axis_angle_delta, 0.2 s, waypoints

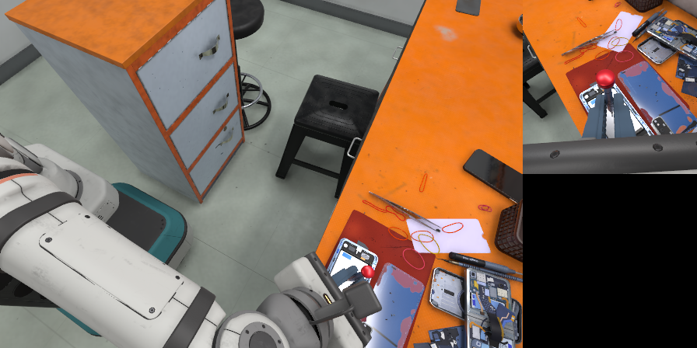R 183 -741 101, 66 -40 -64, -52 -86 0, 8. Camera 78 -651 516, 41 23 -88, 48 -88 -1

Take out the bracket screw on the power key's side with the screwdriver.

position: 2.5 -0.2 0.0; rotation: -0.02 0.05 -1.00 9.5; gripper: 0.0
